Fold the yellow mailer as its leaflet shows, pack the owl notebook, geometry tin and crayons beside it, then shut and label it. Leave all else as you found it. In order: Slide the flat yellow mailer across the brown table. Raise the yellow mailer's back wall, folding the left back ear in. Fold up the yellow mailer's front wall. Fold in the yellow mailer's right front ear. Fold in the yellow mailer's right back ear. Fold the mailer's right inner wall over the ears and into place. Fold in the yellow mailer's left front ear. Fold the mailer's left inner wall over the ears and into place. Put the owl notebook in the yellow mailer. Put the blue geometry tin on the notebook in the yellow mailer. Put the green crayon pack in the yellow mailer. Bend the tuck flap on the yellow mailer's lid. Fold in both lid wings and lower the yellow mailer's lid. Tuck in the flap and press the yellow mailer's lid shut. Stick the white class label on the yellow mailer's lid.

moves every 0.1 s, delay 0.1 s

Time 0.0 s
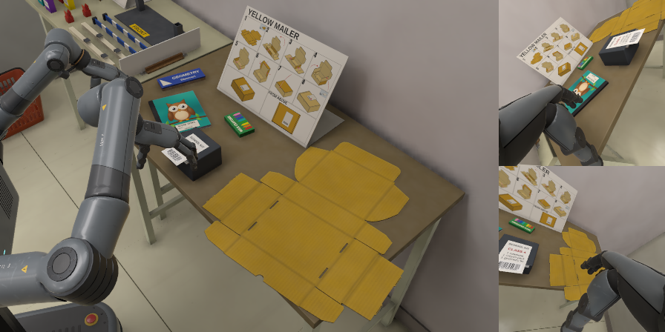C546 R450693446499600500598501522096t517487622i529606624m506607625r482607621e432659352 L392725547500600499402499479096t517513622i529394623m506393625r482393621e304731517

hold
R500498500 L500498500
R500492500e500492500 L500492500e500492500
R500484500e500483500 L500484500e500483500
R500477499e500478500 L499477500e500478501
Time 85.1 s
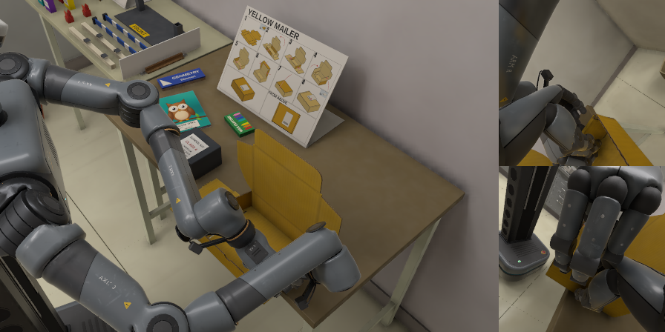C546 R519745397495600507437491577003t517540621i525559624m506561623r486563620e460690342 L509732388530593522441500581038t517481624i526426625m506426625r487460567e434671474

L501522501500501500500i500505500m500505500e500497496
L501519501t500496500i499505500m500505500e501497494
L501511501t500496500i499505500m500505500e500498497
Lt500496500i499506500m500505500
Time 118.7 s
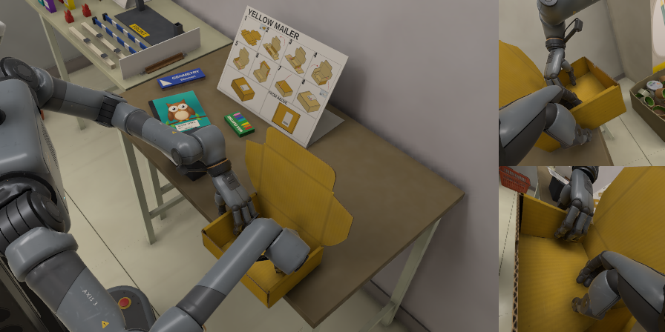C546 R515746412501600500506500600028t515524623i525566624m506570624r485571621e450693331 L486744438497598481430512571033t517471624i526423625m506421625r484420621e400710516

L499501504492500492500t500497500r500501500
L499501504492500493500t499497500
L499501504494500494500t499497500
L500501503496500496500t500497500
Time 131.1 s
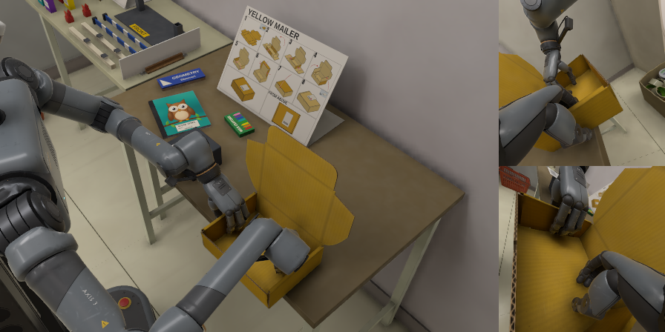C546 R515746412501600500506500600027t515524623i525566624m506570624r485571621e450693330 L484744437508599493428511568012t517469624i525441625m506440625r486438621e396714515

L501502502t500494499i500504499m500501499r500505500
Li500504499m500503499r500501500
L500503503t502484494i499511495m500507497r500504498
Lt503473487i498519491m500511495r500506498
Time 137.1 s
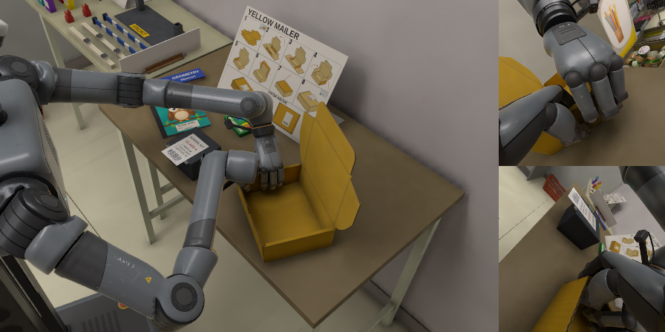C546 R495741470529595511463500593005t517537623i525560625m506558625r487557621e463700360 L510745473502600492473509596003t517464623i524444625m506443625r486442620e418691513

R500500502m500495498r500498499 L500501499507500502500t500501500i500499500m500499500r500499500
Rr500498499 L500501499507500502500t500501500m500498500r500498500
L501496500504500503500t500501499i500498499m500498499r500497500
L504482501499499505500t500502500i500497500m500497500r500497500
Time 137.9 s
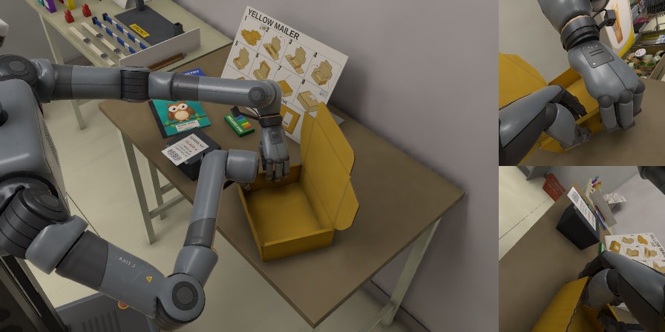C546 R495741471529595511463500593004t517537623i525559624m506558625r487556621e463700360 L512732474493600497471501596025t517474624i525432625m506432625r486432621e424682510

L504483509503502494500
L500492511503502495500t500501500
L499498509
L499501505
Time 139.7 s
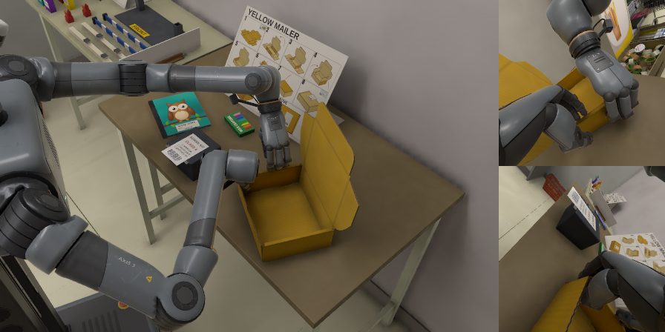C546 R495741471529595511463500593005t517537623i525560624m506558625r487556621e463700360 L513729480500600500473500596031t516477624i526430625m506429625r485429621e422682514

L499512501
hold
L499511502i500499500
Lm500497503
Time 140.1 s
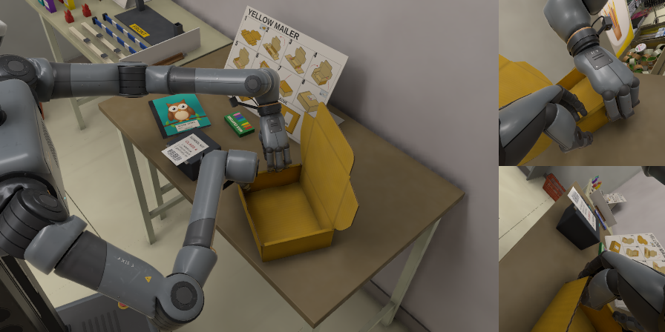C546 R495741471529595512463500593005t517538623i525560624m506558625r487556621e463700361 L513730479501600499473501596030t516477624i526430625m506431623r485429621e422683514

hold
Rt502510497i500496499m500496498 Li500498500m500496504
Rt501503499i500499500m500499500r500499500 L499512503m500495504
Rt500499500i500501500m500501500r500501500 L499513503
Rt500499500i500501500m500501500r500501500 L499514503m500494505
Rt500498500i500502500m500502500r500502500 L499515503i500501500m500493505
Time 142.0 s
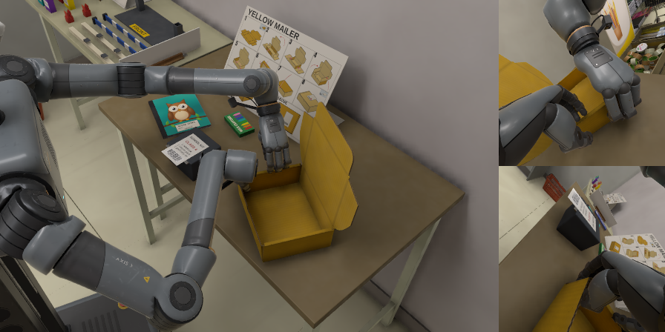C546 R495741471529595512463500593011t517533624i525561624m506562625r486560621e463700361 L513730479503600498473502596030t516477624i526430625m506431624r485429621e422684514

Ri500499500 Lm500484506
R503502500 L500520502
Lm500484506
Lm500483506
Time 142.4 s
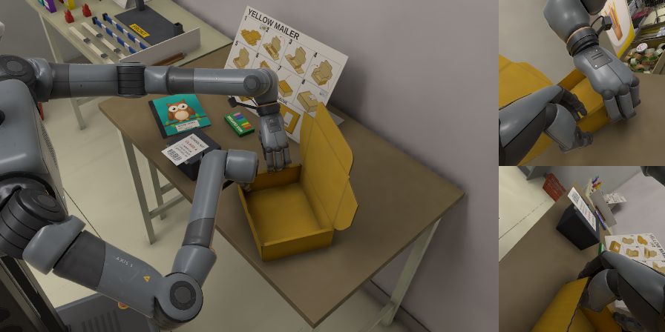C546 R495741471529595512463500593011t517533624i525561624m506562625r486560621e463700361 L513730479503600498473503596030t516477624i526430625m506431624r485429621e422684514

hold
L500521502m500482506
L500522502
hold
Ri500498500 Lm500481506
R504503502 L500522503
hold
Ri500499500 Lm500481506
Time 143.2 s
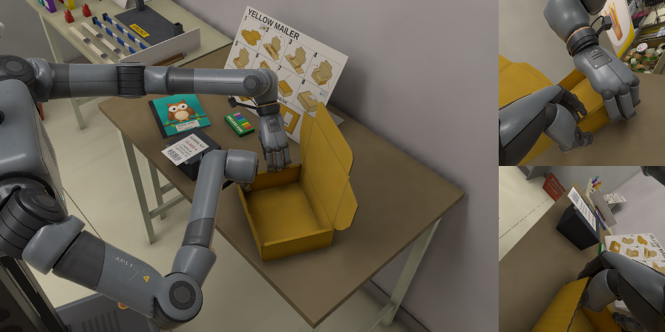C546 R495741471529595512463500593011t517533624i525560624m506562625r486560621e463700361 L513730479503600498473503596030t516477624i526430625m506431624r485429621e422684514

Lm500481506
L500519502
L500515501
L500511500m500481505
L501507499m500481505
R502501500i500501500 L501506498
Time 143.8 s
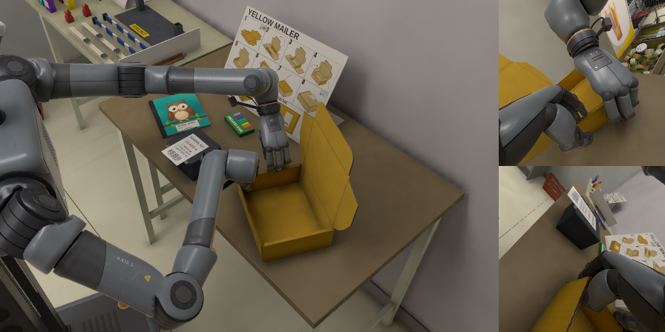C546 R495742471529595511463500593011t517533624i525560624m506562625r486560621e463700361 L513729479502600499473502596032t516477624i526430625m506428625r485429621e422683514

L500505498m500487503
L500500500m500510498
L500498500i500497501m500515497
L500492500m500514496
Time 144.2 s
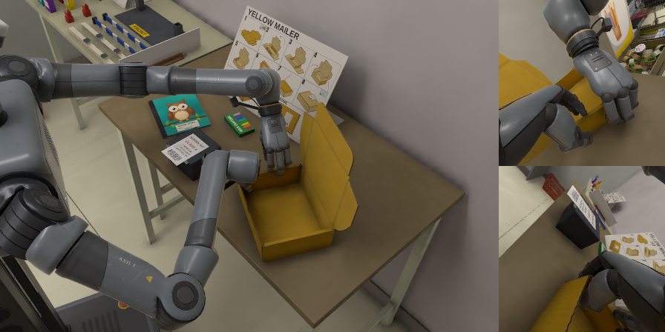C546 R496742471529595511463500593012t517533624i525561624m506562625r486560621e463700361 L513730479500600500473500596036t516477624i526431624m506419628r485429621e422683513

Rt500499500m500501500r500501500 L500484499e500491505
Ri500501500m500501499r500502500 L500486499
L499494500i500501500
Rt500499500
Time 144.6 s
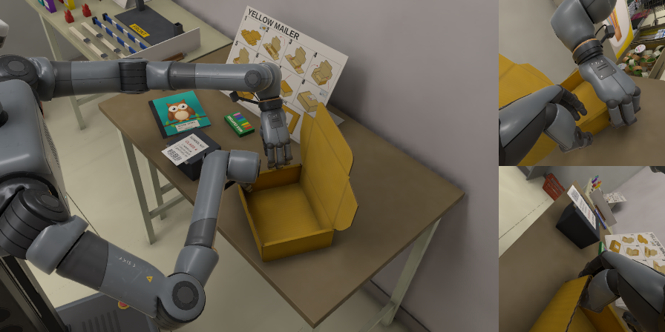C546 R496742471529595511463500593013t517532624i525561624m506562625r486561621e463700361 L513725479500600500473500596032t516477624i526429625m506429625r485429621e423681515

Rr500501500
Rt500498500i500501500r500501500 Lt500501500i500499500m500499500r500499500
R499495500t500493500i501507500m500506500r499507500 L499495503500499500500t500507500i501493500m500494500r499493500
R499487500t500492500i501509500m500508500r499508500 L498489507500498500500t500512500i501488500m500488500r499488500
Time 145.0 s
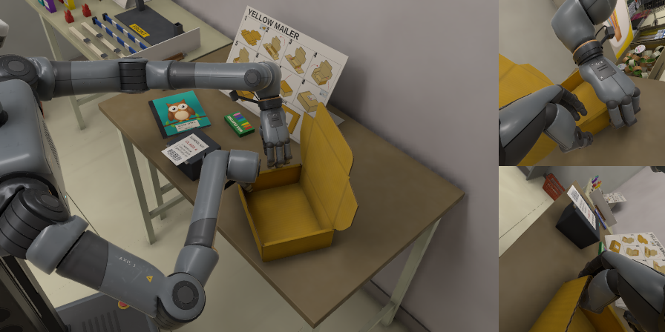C546 R496742471529595511463500593015t517531624i525562624m506563624r486563621e463700361 L513725479500600500473500596032t516478624i526429625m506428625r485428621e422680515

R500475500t500493500 L496489510500494500500t500516500i502484500m500484500r499486500
R499466500i500503500 L493493511500489501500t500518500i502483500m500483500r499483500
R499468499 L490497512501486501500t500518500i502482500m500483500r498482500
R500478497500501501500 L489498512501484501500t501517499i502484499m500482499r498483500
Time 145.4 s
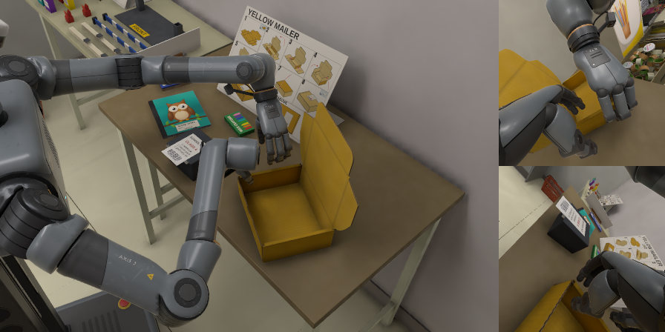C546 R496728471529595511463500593031t517523624i526571624m506571624r485570621e466696361 L510720484499600501459499591076t516500624i528406625m506407625r483407621e417682522

R503487493500502502500 L489499512501483502500t501513498i501488498m500486499r499486500
R505492487500503503500 L489500512501483502500
R509495476501505505500 L489500512501483501500i500497499m500497500
R514497464501507507500 L489499512501483501500
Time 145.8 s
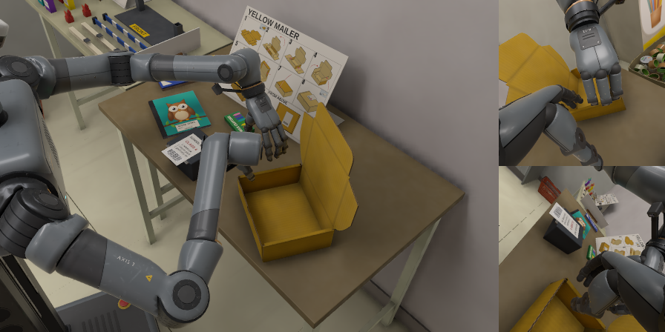C546 R498724465525596511468498595031t517523624i526571624m506571624r485571621e466694356 L505720490496600502436496577096t517512622i529395623m506393624r482393621e408685530

R517497455501510509500 L489499512501483502500
R518496452502512510500 L489499512501483502500
R517497453503513509500 L489499512501483501500
R517498455504514508500 L489499513501483501500
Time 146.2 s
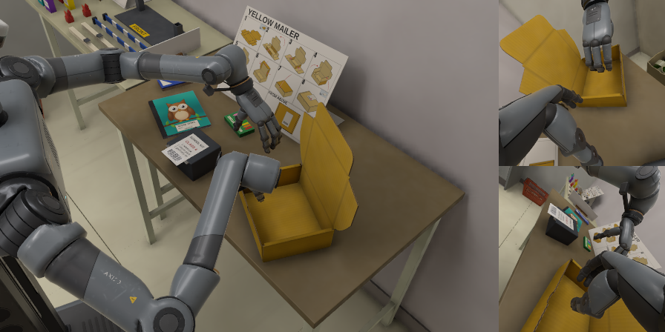C546 R504723447515598510482492598031t517523624i526571624m506571624r485571621e461692345 L501720495494600502420494560096t517512622i529394623m506393625r482393621e403686534

R516498457504515508500 L489499513501483501500
R515497458504515508500 L489499512501483502500
R513498462504514507500 L489500512501483502500
R511499468504512505500 L490499513501483501500
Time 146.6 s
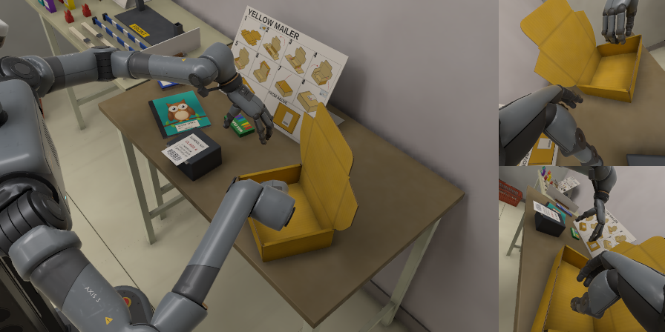C546 R511721426505599515509484598031t517523624i526570624m506571624r485571621e451689329 L496719501491600502406491534096t517513622i529394623m506393625r482393621e395687539

R507499480502507503500 L490500512501483501500e489497507
R503499493 L490499512501484502500e491496506
L493500509501490501500
R500500501500500500500
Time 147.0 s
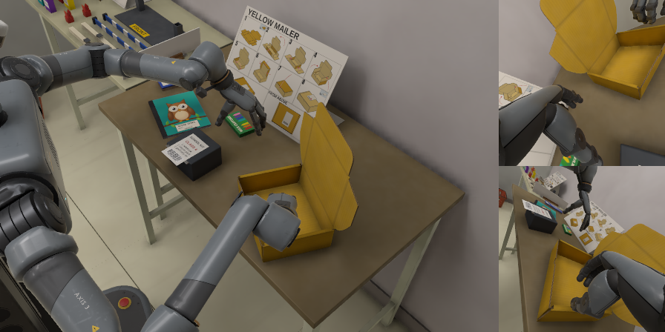C546 R513721421503598517516483597031t517523624i526570624m506571624r485571621e449688326 L492719506489599501401489512096t517513622i529394623m506393625r482393621e390686541

hold
L500499499500500501500
hold
R500500500 L500500500500500500500
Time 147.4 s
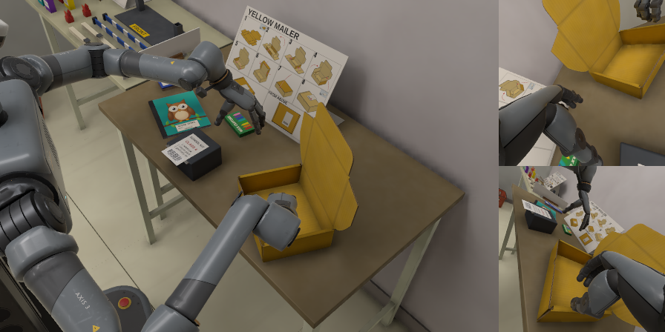C546 R513721421503598517516482597031t517523624i526570624m506571624r485571621e448688326 L492719506489599501401489512096t517513622i529394623m506393625r482393621e391686541

hold
hold
R498499499
R497498499
hold
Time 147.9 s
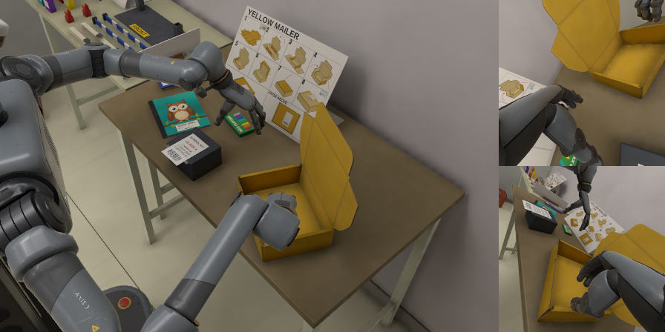C546 R512721421503598517516482597031t517523624i526570624m506571624r485571621e448687326 L492719506489599501401489512096t517513622i529394623m506393625r482393621e390686541

hold
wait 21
B500500502
B500500512
B500500527
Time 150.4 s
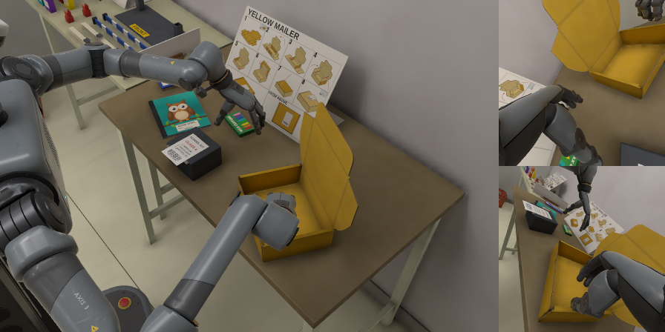C546 R512721421503598517515482597031t517523624i526570624m506571624r485571621e449687326 L491719506489599501401489512096t517513622i529394623m506393625r482393621e389686541

L499500502 B500500543
R499500503 B500500554
B500500563
L499500501 B500500569
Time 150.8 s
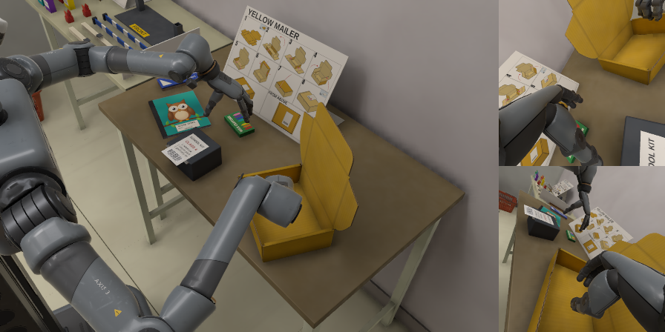C546 R511721442500598518502482598031t517523624i526570624m506571624r485571621e462688341 L478719523489599500401489498096t517513622i529394623m506393625r482393621e370686544

R500499500 B500500572
B500500572
B501500569
B501500563
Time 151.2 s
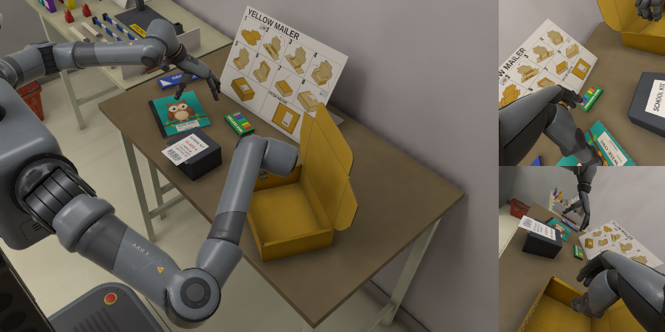C546 R504721470497598517483482597031t517523624i526570624m506571624r485571621e474687358 L456719543489599497403489479096t517513622i529394623m506393625r482393621e349686543

B500500553
B500500542
L501499498 B501500528
R501500498 B501500514
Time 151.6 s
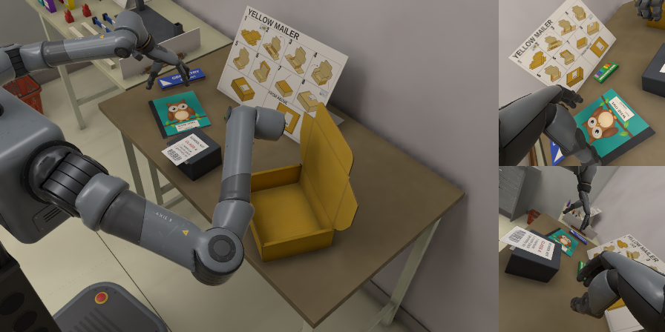C546 R493721493494598516467483593031t517523624i526570624m506571624r485571621e483687378 L434719557490599495408489463096t517513622i529394623m506393625r482393621e329686539

R502501498 L502500499
hold
hold
hold
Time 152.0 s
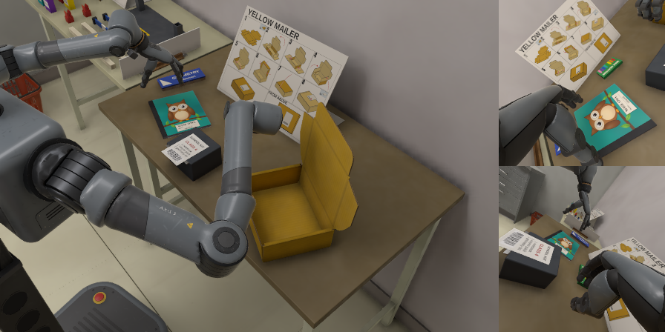C546 R492721496494598516465482592031t517523624i526570624m506571624r485571621e484687381 L432719559490599495409489461096t517513622i529394623m506393625r482393621e326686539

hold
hold
hold
hold
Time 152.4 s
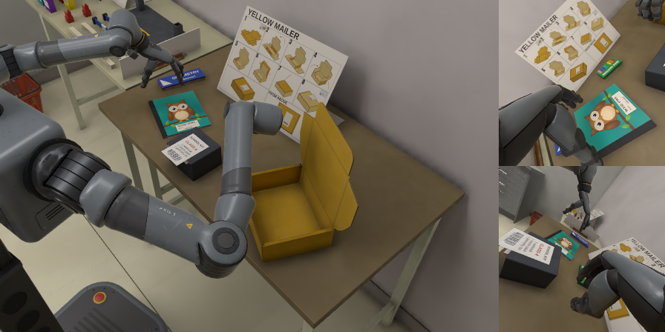C546 R492721496494598516465482592031t517523624i526570624m506571624r485571621e484687381 L432719559490599495409489461096t517513622i529394623m506393625r482393621e326686539

hold
hold
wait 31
L511511501500501500500
L522523502
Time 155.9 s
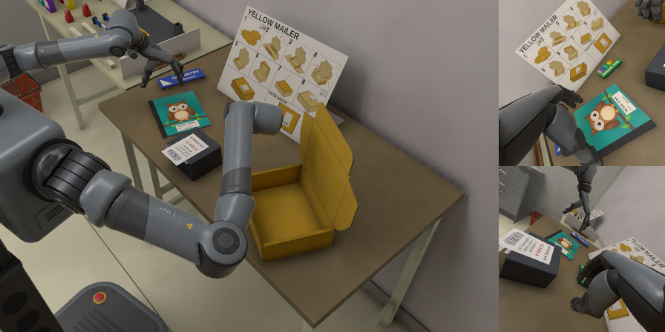C546 R492721496494598516465482592031t517523624i526570624m506571624r485571621e484687381 L433721559490599495408489461096t517513622i529394623m506393625r482393621e328687538

L528532504500502500500
L528535505
L522533505
L515527504
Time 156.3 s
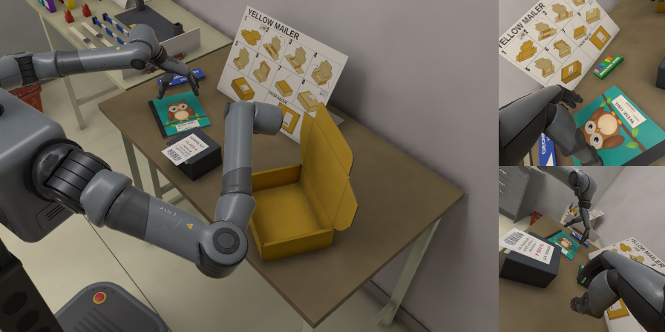C546 R492721496494598516465483592031t517523624i526570624m506571624r485571621e484687381 L445735561489599495408488463096t517513622i529394623m506393625r482393621e339692536

L507515502
L502504501
hold
hold
hold
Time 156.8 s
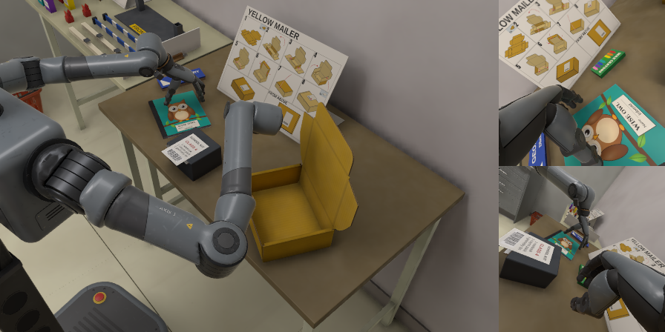C546 R492721496494598516465482592031t517523624i526570624m506571624r485571621e484687381 L447739561490599496408489463096t517513622i529394623m506393625r482393621e341693535

L499500500500501500500
hold
hold
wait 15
L501509500
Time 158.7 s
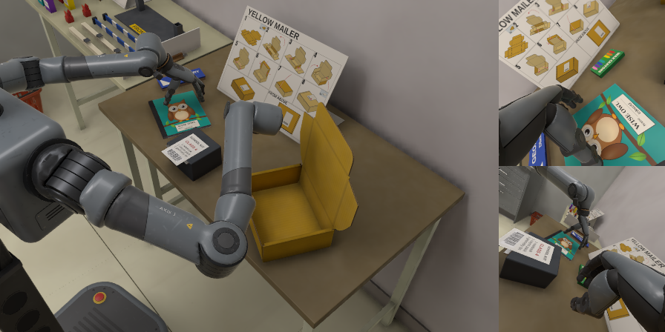C546 R492721496494598516465482592031t517523624i526570624m506571624r485571621e484687381 L446739561489599496407489464096t517513622i529394623m506393625r482393621e341693535

L501517500
L498515498500499500500
L493508495500497500500
L484503490500493500500
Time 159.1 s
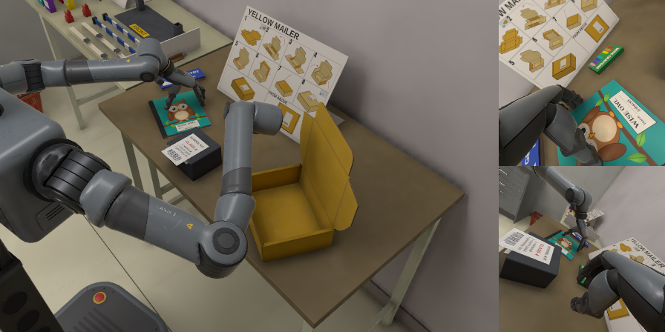C546 R492721496494598516465482592031t517523624i526570624m506571624r485571621e484687381 L446744561489599495408488463096t517513622i529394623m506393625r482393621e341695534

L476502485500489500500
L473502484500486500500
L473502483500486501500
L474501483499486501500e477505496
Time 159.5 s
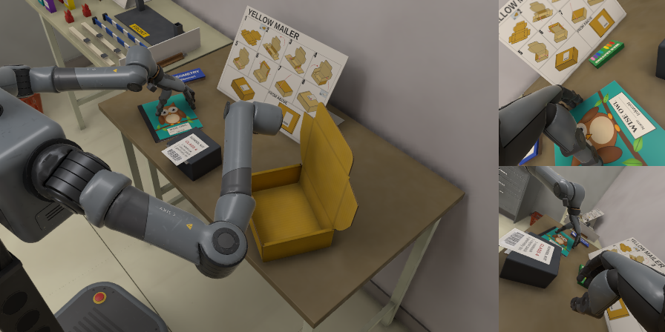C546 R492721496494598516465482592031t517523624i526570624m506571624r485571621e484687381 L436745554491599494416490447096t517513622i529394623m506392624r482393621e328700532

L475500484499487501500
L476500484500488501500
L477500485500489500500
L478501486500489500500
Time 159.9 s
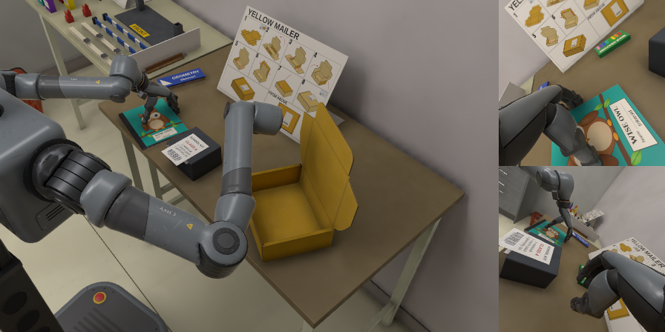C546 R492721496494598516465482592031t517523624i526570624m506571624r485571621e484688381 L425745547492599493428489432096t517513622i529394623m506393625r482393621e319702530

L479501486500489501500
L480501485499490501500
L480500486499490500500
L483498489500491500500
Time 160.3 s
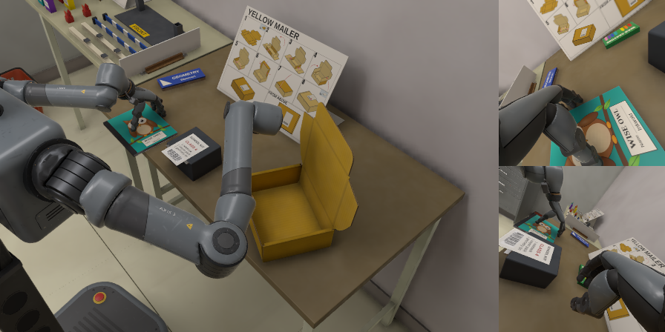C546 R492721496494598516465482592031t517523624i526570624m506571624r485571621e484688381 L416745541494599491440489421096t517513622i529394623m506393625r482393621e312704526

L487495492500493501500
L495487498
L501482502
L502487502
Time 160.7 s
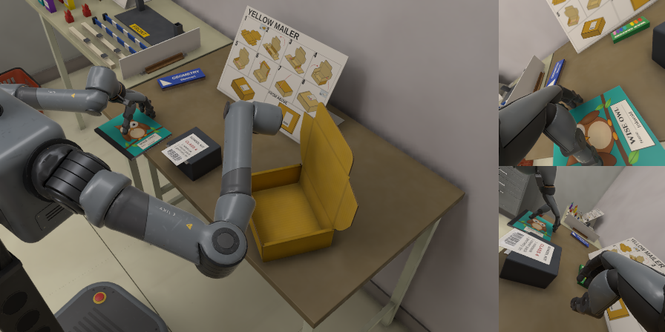C546 R492721496494598516465482592031t517523624i526570624m506571624r485571621e484688381 L412740539494599491447489416096t517513622i529394623m506393625r482393621e311704526

L501495501
hold
hold
hold
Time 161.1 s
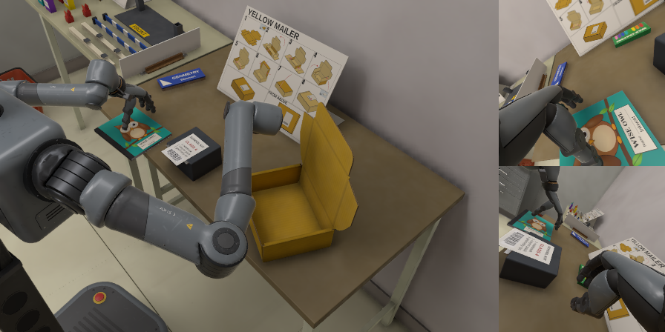C546 R492721496494598516465482592031t517523624i526570624m506571624r485571621e484688381 L412738539494599491447489416096t517513622i529394623m506393625r482393621e312704526

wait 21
L494499503501507497500t500489502i499510502m500506500r501506500e484491500
L489499505501515495500t500483502i498516502m500511500r501511500
L486498506502518495500t500484501i499515501m500512500r501511500
L486498506502517494500t500489500i499510500m500512500r501511500
